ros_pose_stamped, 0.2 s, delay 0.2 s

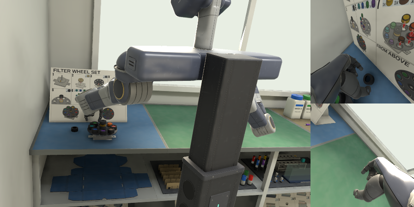R 374 -420 217, 0 0 -100, 100 0 0, 32, tips 15 15 125, 15 79 126, 6 44 74, -10 40 66, -21 39 59. L 636 168 41, 0 0 -100, -43 -90 0, 32, tips 15 -14 124, 15 -79 125, 6 -43 74, -10 -41 66, -21 -39 59. Base. Camera -666 556 613, 82 -48 -32, -47 -88 11
right_pose: {position: {x: 0.3740, y: -0.4200, z: 0.2171}, orientation: {x: 0.706, y: 0.708, z: 0.001, w: 0.000}}
right_gripper: {position: 0.0318}
right_thumb: {thumb_x: 0.0153, thumb_y: 0.0145, thumb_z: 0.1246}
right_index: {index_x: 0.0150, index_y: 0.0788, index_z: 0.1257}
right_middle: {middle_x: 0.0063, middle_y: 0.0439, middle_z: 0.0741}
right_ring: {ring_x: -0.0103, ring_y: 0.0402, ring_z: 0.0656}
right_little: {little_x: -0.0215, little_y: 0.0390, little_z: 0.0592}
left_pose: {position: {x: 0.6364, y: 0.1685, z: 0.0412}, orientation: {x: 0.975, y: -0.221, z: -0.001, w: 0.001}}
left_gripper: {position: 0.0317}
left_thumb: {thumb_x: 0.0153, thumb_y: -0.0142, thumb_z: 0.1243}
left_index: {index_x: 0.0145, index_y: -0.0786, index_z: 0.1252}
left_middle: {middle_x: 0.0065, middle_y: -0.0433, middle_z: 0.0742}
left_ring: {ring_x: -0.0096, ring_y: -0.0406, ring_z: 0.0655}
left_little: {little_x: -0.0212, little_y: -0.0386, little_z: 0.0593}
base: {forward: 0.0000, left: 0.0000, turn_left: 0.000}

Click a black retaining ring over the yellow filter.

right_pose: {position: {x: 0.3742, y: -0.4203, z: 0.2168}, orientation: {x: 0.706, y: 0.708, z: 0.001, w: 0.000}}
right_gripper: {position: 0.0319}
right_thumb: {thumb_x: 0.0152, thumb_y: 0.0148, thumb_z: 0.1246}
right_index: {index_x: 0.0150, index_y: 0.0796, index_z: 0.1256}
right_middle: {middle_x: 0.0063, middle_y: 0.0439, middle_z: 0.0742}
right_ring: {ring_x: -0.0104, ring_y: 0.0401, ring_z: 0.0656}
right_little: {little_x: -0.0212, little_y: 0.0391, little_z: 0.0593}
left_pose: {position: {x: 0.6359, y: 0.1675, z: 0.0340}, orientation: {x: 0.975, y: -0.221, z: 0.001, w: 0.001}}
left_gripper: {position: 0.0276}
left_thumb: {thumb_x: 0.0153, thumb_y: -0.0182, thumb_z: 0.1243}
left_index: {index_x: 0.0155, index_y: -0.0746, index_z: 0.1251}
left_middle: {middle_x: 0.0057, middle_y: -0.0435, middle_z: 0.0737}
left_ring: {ring_x: -0.0097, ring_y: -0.0404, ring_z: 0.0659}
left_little: {little_x: -0.0209, little_y: -0.0387, little_z: 0.0594}
base: {forward: -0.0001, left: 0.0001, turn_left: 0.000}
